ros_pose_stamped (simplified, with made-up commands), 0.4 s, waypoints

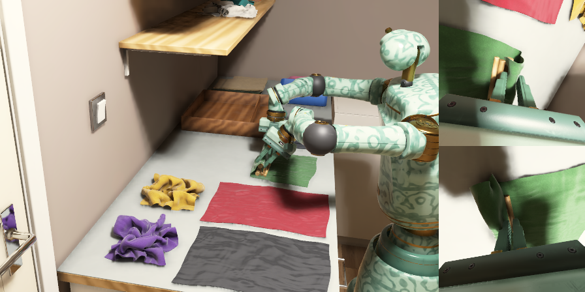R 553 -48 35, 2 17 -99, -100 6 -1, 6. L 577 73 44, 57 -3 -82, 82 -4 57, 20. Base. Camera 466 1579 740, 16 -91 -39, -98 -19 3
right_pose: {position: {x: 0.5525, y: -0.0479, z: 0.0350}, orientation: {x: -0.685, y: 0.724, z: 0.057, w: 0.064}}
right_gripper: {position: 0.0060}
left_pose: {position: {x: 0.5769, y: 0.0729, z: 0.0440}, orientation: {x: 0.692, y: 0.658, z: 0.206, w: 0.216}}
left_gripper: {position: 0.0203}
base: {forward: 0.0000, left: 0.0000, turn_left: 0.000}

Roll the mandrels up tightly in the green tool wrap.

right_pose: {position: {x: 0.5518, y: -0.0542, z: 0.0539}, orientation: {x: -0.687, y: 0.723, z: 0.067, w: 0.040}}
right_gripper: {position: 0.0166}
left_pose: {position: {x: 0.5766, y: 0.0733, z: 0.0437}, orientation: {x: 0.693, y: 0.657, z: 0.205, w: 0.218}}
left_gripper: {position: 0.0125}
base: {forward: -0.0001, left: 0.0000, turn_left: 0.000}
